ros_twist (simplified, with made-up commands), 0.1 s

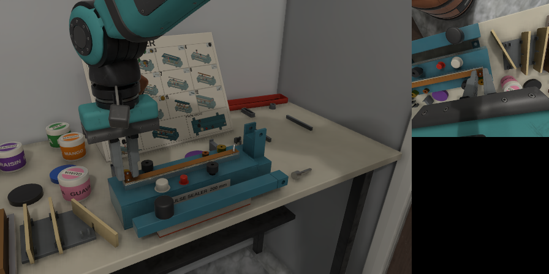R 513 317 85, 0 0 -100, -23 97 0, 13. Camera 33 313 379, 86 -24 -45, -27 -96 0

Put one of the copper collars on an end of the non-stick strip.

twist: {linear: {x: -0.001, y: 0.001, z: -0.006}, angular: {x: 0.00, y: 0.00, z: 0.00}}
gripper: {position: 0.000}
